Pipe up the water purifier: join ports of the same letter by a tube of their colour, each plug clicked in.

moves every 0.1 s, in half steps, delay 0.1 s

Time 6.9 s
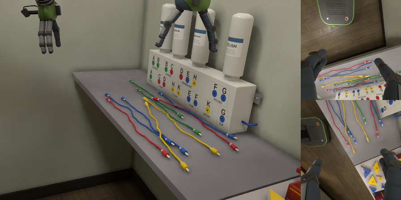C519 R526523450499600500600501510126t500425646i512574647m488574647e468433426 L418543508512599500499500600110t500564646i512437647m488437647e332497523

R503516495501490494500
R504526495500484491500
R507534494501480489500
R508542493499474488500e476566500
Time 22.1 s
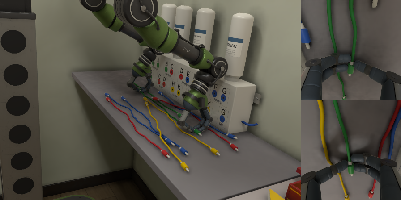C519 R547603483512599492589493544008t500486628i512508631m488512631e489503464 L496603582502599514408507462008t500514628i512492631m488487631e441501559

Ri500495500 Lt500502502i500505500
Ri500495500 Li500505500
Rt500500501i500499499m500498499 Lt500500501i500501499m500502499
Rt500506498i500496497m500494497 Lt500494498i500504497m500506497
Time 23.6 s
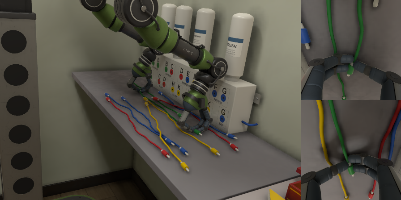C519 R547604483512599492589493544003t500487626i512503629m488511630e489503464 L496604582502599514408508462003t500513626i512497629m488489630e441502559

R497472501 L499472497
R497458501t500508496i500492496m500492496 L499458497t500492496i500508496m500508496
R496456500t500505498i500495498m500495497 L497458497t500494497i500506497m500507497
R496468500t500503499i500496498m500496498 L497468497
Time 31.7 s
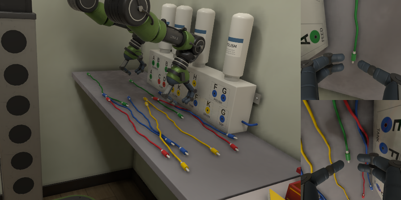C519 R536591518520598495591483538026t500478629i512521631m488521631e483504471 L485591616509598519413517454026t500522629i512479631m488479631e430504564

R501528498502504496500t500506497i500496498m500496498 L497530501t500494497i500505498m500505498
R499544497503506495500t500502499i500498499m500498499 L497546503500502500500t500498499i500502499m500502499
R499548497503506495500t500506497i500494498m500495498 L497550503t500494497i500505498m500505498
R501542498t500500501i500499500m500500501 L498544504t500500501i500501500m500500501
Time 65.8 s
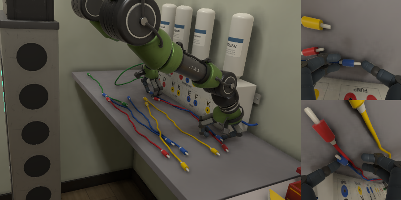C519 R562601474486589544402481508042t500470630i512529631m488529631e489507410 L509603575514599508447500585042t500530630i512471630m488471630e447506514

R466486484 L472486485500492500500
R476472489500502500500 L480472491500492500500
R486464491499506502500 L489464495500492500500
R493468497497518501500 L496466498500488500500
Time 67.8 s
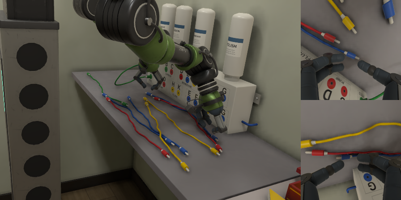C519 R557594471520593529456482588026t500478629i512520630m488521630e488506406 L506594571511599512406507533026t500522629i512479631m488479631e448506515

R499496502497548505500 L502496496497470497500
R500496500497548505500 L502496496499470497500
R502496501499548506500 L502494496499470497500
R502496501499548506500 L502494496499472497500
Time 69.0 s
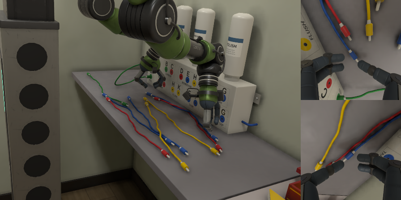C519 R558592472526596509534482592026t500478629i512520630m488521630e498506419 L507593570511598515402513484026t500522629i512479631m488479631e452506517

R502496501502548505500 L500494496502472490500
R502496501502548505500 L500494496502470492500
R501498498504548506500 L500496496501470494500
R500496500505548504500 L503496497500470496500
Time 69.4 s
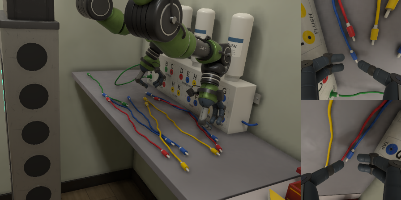C519 R558592472525597502562483577026t500478629i512520630m488521630e501506422 L508592569513597519408519466026t500522629i512479631m488479631e451506517

R502496501505548504500 L503496497501472498500
R503496499505548504500 L503494497500470500500
R503496499505546504500 L504494495498472504500
R501496498503540503500 L503494497497476503500
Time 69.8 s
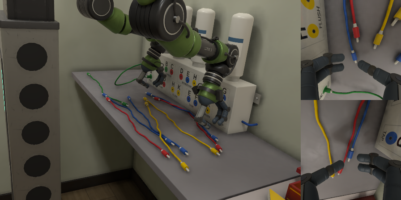C519 R559591472522597498581483556026t500478629i512520630m488521630e504505424 L508591569511597521415520450026t500522629i512479631m488479631e451506517

R500498500504530502500 L502496496497482503500
R500498500502518501500 L501498498497488501500
R498498499502510501500
L498498499
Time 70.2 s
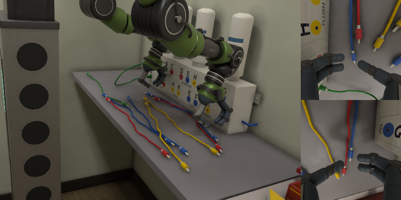C519 R559591472521598496589483542026t500478629i512520630m488521630e505505424 L509591569507598520421518442026t500522629i512479631m488479631e453506519

hold
hold
R504512500503506495500t500504500i500496500m500496500 L500506500503484499500t500497500i500503500m500503500
R511524501505514489500t500502499i500499500m500499500 L501514503503470497500t500497499i500503499m500503499
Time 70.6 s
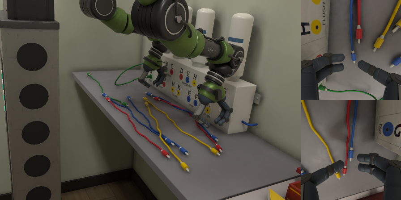C519 R559591472520598496590483541026t500478629i512520630m488521630e505505424 L509591569507598520421518441026t500522629i512479631m488479631e453506519

R513534501505518485500t500507497i500495498m500495498 L503520503503462497500t500497500i500502500m500502500
R512536503505516485500t500501500i500499500m500499500 L503520503503464497500t500496498i500503498m500504498
R508534502504510486500t500506497i500496498m500496498 L501518503503474497500t500500501i500500501m500500501
R504528502505504489500t500500502i500500501m500499501 L499516502m500500501
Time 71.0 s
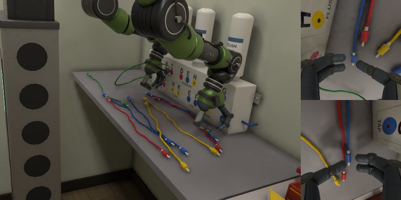C519 R561597472528596496591475532018t500483628i512517630m488517630e505505424 L509594570504597523435520427019t500518628i512482630m488483630e455505520

R504520500504500491500t500503499i500498500m500498500 L500512500501494498500t500501501i500499501m500499501
R506514501504496491500t500498502i500501501m500501501 L498510499
R514506504505494489500m500500501 L498510499
R515502505503492488500 L498510499
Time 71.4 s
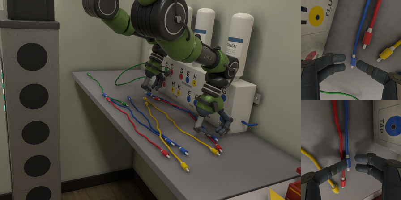C519 R563600473533594499590469531015t500484628i512516630m488516630e505505424 L509597570504597524438521424020t500519629i512482631m488482631e455505521

R515500507502492490500 L499510497
R512502508503494493500 L499510497
R506504511 L499510497
R499506513500498500500t500499501 L498510499
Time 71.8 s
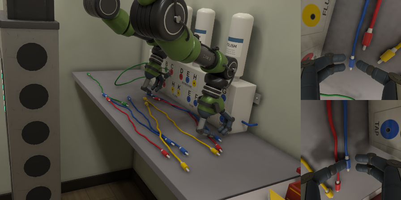C519 R565601474538593502587464534017t500483629i512517630m488516631e504505424 L509599570504597524438521424020t500519629i512482631m488482631e456505521

R491508509497502505500 L498510499
R487508505495506511500 L500510500
R483506499494508517500 L500512500
R482504496493510519500 L498512499
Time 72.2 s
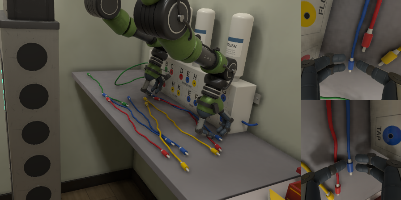C519 R564602476536593500588467534017t500482630i512517630m488516631e506505426 L509600570504597524438521424020t500519629i512482631m488482631e457505522

R479506493494512517500t500499500 L498510499
R480506491496514514500 L499510497
R482506492498512508500 L499508497
R485506493499510506500 L499506497
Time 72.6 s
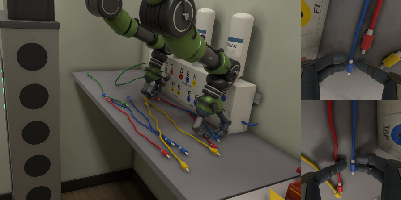C519 R561603475525597495593477528016t500484628i512517630m488516631e509504429 L509602570503597524438521424019t500518629i512482631m488482631e458504523

R489506495
R494504495t500497502 Lt500502502
Rt500496503 L500504500
R495504496t500501503i500496501 Lt500498502i500504500m500505500
Rt500503502 Lt500497502i500505500
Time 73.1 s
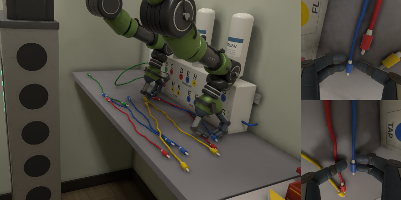C519 R560603475523597494594479525016t500484628i512517630m488517631e510504429 L509603570503597524438521424018t500518628i512482631m488482631e458504523

Rt500503501i500495500 Li500505500m500505500
Rt500504501i500495500 Lt500497502i500505500m500505500
Rt500504501i500495500 L500504500t500497501i500505500m500505500
Rt500504501i500495500 Lt500499501i500505500m500500499
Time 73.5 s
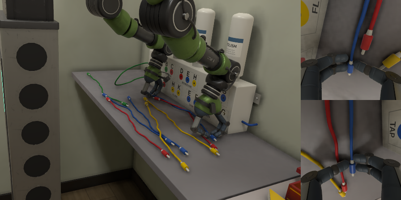C519 R559603474523597494595479525009t500489628i512512631m488517631e509504429 L509603570504597524438521424009t500513628i512487631m488487631e458504523

Rt500498501i500494500 Lt500502501i500505500
Ri500494499 Li500505500m500500499
Ri500494499 Li500506500
Ri500494499 Li500506499
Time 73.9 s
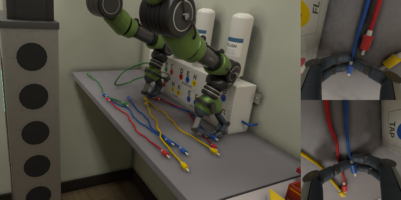C519 R560603474523597494595479525006t500490629i512508632m488517631e510504429 L509603570504597524438521425006t500512628i512492631m488487631e458504523

Rt500502499i500497498m500497498 Li500506499
Rt500507496i500494496m500493497 Lt500499500i500503498m500502499
Rt500512493i500491494m500490495 Lt500494497i500506496m500506497
Rt500512492i500490493m500490495 Lt500492496i500507495m500507497
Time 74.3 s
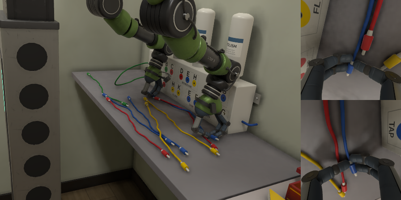C519 R560603474523597494595479525004t500490628i512506631m488516630e510504429 L510603570504597524438521424005t500513628i512495632m488487631e458504523

Rm500490495 Lm500507497
Lt500493496
Rt500510494i500490494 Lt500493496i500508495m500508496
Lt500492496
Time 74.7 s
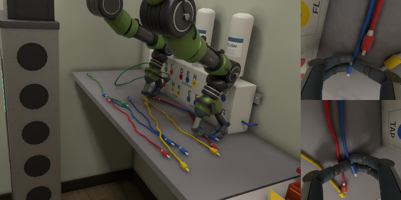C519 R560603474523597494594479525002t500492627i512506630m488516630e509504429 L510603570504597524438521424002t500511627i512496631m488488630e458504523

L497500497
Lt500491495m500509495
Li500509494
Lt500490494m500510495
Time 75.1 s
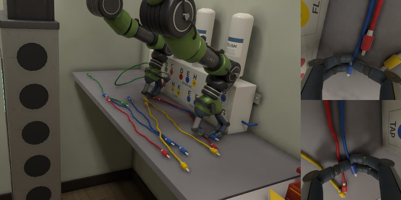C519 R560603474523597494594479525002t500492627i512506630m488516630e509504429 L510603570504597524438521424002t500511627i512496630m488488630e458504523

R498496499 L497496497i500510494
R498480499 L499480497t500492495i500509494m500509495
R497462501t500509495i500491495m500491496 L500462496t500494497i500507496m500507496
R499456502t500507497i500493496m500493497 L502456496
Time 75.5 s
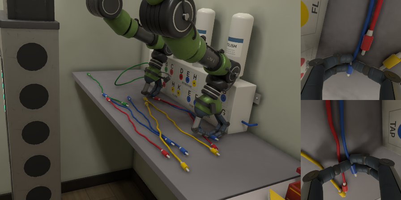C519 R559603474523597494595479525002t500492627i512506630m488516630e509504428 L509603570503597524438521424001t500510627i512496630m488488631e458504523

R497462501 L502462496t500495498i500506497m500506497
R498476499t500507496 L499476497t500497499i500505497m500505498
hold
Rm500492496 L500494500t500496498
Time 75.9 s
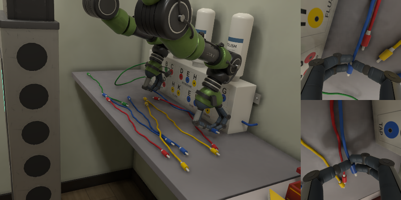C519 R559597474523597494594479525002t500492628i512506631m488516631e507505426 L510596570504597524438521424002t500511628i512496631m488488631e455505521

R500498500
hold
hold
R485482500497500492500 L494498499498504499500
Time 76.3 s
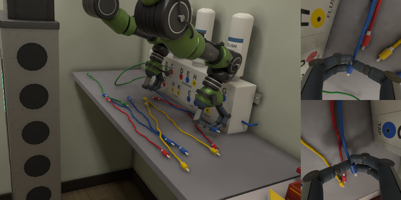C519 R559596475523597494595479525002t500492628i512506631m488516631e507505426 L510596570504597524438521424002t500511628i512496631m488488631e455505521

R470464497496500485500 L491498500498508499500
R458450496494502480500 L488496503496512500500
R454446494492502479500 L486496502496514500500
R456444495492502479500 L486496502496514500500
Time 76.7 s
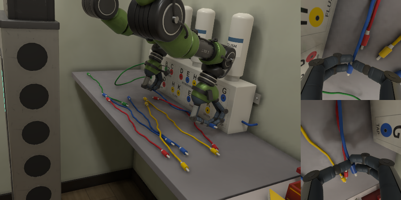C519 R556592475529595492593473525002t500492628i512506631m488516631e501506422 L509596570505597523435520426002t500511628i512496631m488488631e455505521

R458444496492502479500 L488496503496514500500
R458446496492502479500 L489496504496514500500
R456446495493502477500 L488496503496514500500
R455446497495502478500 L488496503496514500500
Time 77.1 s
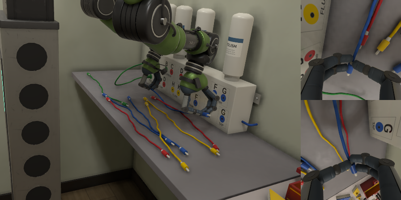C519 R549582474541590487589463526002t500492628i512506631m488516631e495507416 L507595571506598519429518432002t500511628i512496631m488488631e454505521

R456448495494504480500 L488496503497514501500
R462452496495504482500 L488496501497512501500
R469460496496504485500 L490498502497510501500
R475470497497502488500 L493498501498508499500
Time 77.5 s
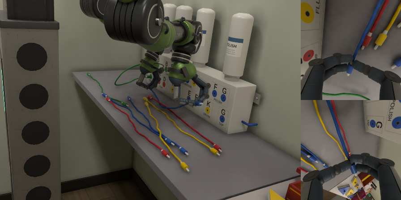C519 R542573473551584484585453526002t500492628i512506631m488516631e491507410 L505595571508598517424516437002t500511628i512496631m488488631e454505520

R483478499498502490500 L495498502
R489488499
R495494497499500497500
hold
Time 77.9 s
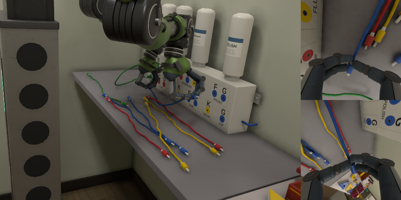C519 R539569473556581482582449525002t500492628i512506631m488516631e491507408 L504595572508598515422516440002t500511628i512496631m488488631e453505520

hold
hold
hold
R477498507500506500500 L491500509498498499500
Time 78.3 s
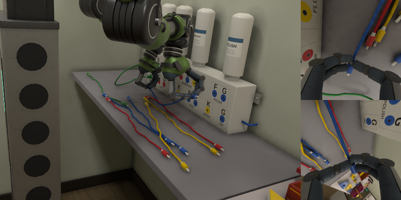C519 R539569473557580482582448526002t500492628i512506631m488516631e491507408 L504595572508598516422516440002t500511628i512496631m488488631e453505520

R454498514498512499500 L485500524498496499500
R437498522498516499500 L480500535496492498500
R432500524496518498500 L480500539496492498500
R431498521497516501500 L479498536496490498500
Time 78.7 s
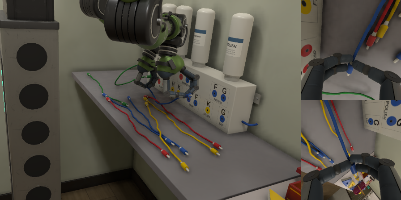C519 R534569475556580478583448522002t500492628i512506631m488516631e492507409 L502595575509599515423516438002t500511628i512496631m488488631e453505522

R430496518497516501500 L479498532497490501500
R430492514498514499500 L477496525497490501500
R429490511499514497500 L478494519497490501500
R429488507497512497500 L477492511497488501500
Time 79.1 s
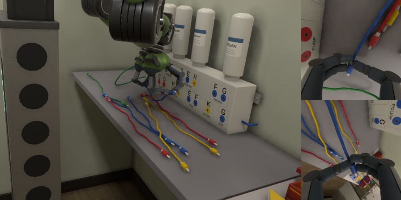C519 R522568478554579472584448515002t500492628i512506631m488516631e492507412 L499595581508599513427515433002t500511628i512496631m488488631e454505525

R429488505497510497500 L477492507497488503500
R430486503497510497500 L478492505498488504500
R430486503500510496500 L478490505498488504500
R437486502499508497500 L480490504498490504500
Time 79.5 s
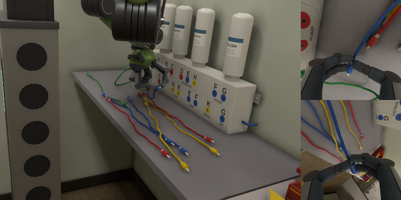C519 R510566479554577467584446511002t500492628i512506631m488516631e493507413 L495594583506599512432513428002t500511628i512496631m488488631e454505526

R445488501499508497500 L483492503497490503500
R458490500 L486494502
R471492500
R483496499500502500500 L494496499500498500500
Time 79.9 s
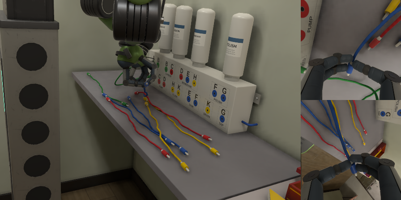C519 R502565480554576464583445507002t500492628i512506631m488516631e492507415 L492593583504599510435511425002t500511628i512496631m488488631e453505526

L496496498500498500500
hold
hold
hold
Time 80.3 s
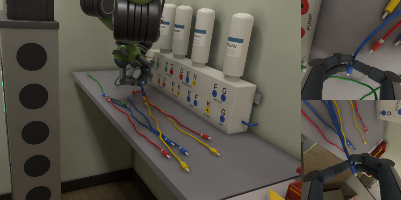C519 R499564480554576464583444507002t500492628i512506631m488516631e492507416 L492593584504599510436510424002t500511628i512496631m488488631e453505526

hold
hold
hold
R500500496
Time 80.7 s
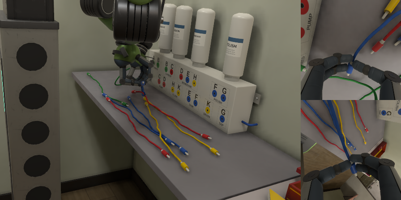C519 R499564480554576464583445507002t500492628i512506631m488516631e492507416 L491593584504599510436510424002t500511628i512496631m488488631e453505526

hold
hold
hold
R499498497
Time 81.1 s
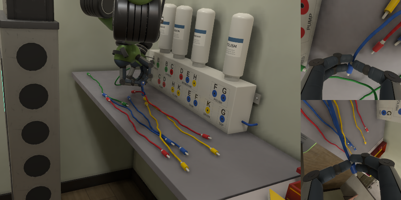C519 R499564480554576464583445507002t500492628i512506631m488516631e492507415 L492593584504599510436510424002t500511628i512496631m488488631e453505526

hold
hold
hold
hold
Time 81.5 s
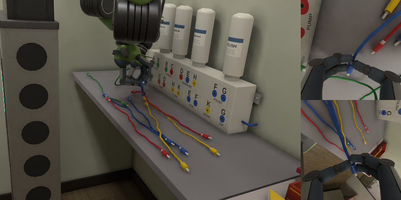C519 R499564480554576464583445507002t500492628i512506631m488516631e492507415 L492593584504599510436510424002t500511628i512496631m488488631e453505526

hold
hold
hold
hold
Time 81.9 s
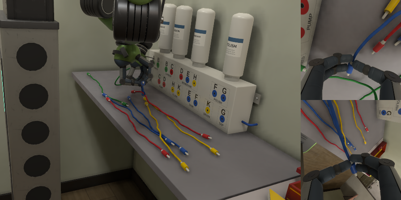C519 R499564480554576464583445507002t500492628i512506631m488516631e492507415 L492593584504599510436510424002t500511628i512496631m488488631e453505526

hold
hold
hold
R511520496503492512500 L503504499501510503500
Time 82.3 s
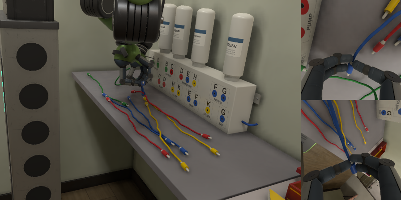C519 R499564480554576464583445507002t500492628i512506631m488516631e492507415 L492593584504599510436510424002t500511628i512496631m488488631e453505526

R523540493508484526500 L507510499502522505500
R534556489512480536500 L512512499504530506500
R535560490514478542500 L512514497504532506500
R535560490513478543500 L512514497504532506500
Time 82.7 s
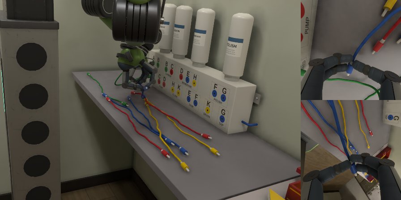C519 R502569479547583469588454511002t500492628i512506631m488516631e493507412 L492594584503599510429509430002t500511628i512496631m488488631e455504527

R535560490513478543500 L510514498504534506500
R536560493512480541500 L510514498505534504500
R539562492511480538500 L509514500505532504500
R544558496509480533500 L507512499505530504500
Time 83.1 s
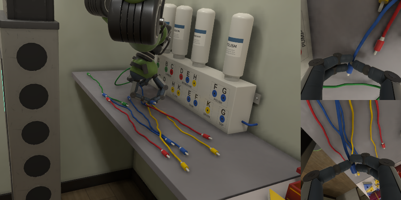C519 R508580478528594480595476520002t500492628i512506631m488516631e492507410 L494597584501599512417508445002t500511628i512496631m488488631e457504527

R549556498509482528500 L507512499503530503500
R556552502508482521500 L503510497502528501500
R561550502506482516500t500508496i500492495 L501510498502526501500
R557548505505484509500t500509494i500491494m500491495 L499510497502522501500
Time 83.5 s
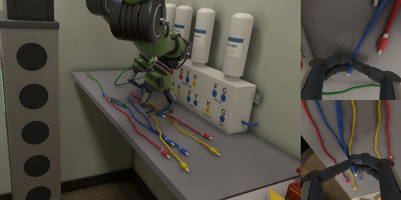C519 R515590478512598486595492529002t500492628i512506631m488516631e494507415 L496599584502599514408507460002t500511628i512496631m488488631e458504527

R551548504504486506500t500510494i500490494m500490495 L499512497500518500500
R536544503t500511493i500489493m500489494 L499514497500514500500
R523540502502494501500 L499514497500510500500
R513530501 L499510497
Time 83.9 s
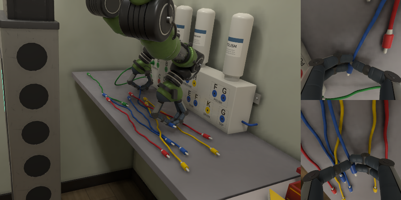C519 R524598480508599489593496537002t500492627i512506631m488516631e498506423 L496601584503599514405507471002t500511628i512496631m488488631e458504527

R505522498 L498506499
L498502499
hold
hold
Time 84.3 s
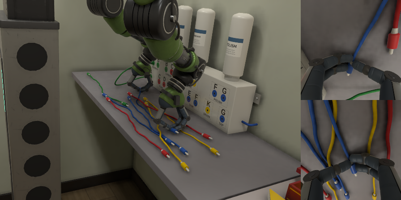C519 R526603480508599490592496538002t500492627i512506631m488516631e500505426 L496603584503599513404507473002t500511628i512496631m488488631e458504527

hold
Rt500509494i500491494m500490495 L499500497t500497498i500504497m500504497
Rt500501498i500500497m500495497 Lt500501500i500496499m500500498
Rt500492501i500509499m500501499 Lt500506501i500489499m500495499
Rt500488502i500512500m500503500 Lt500508502i500487500m500494500
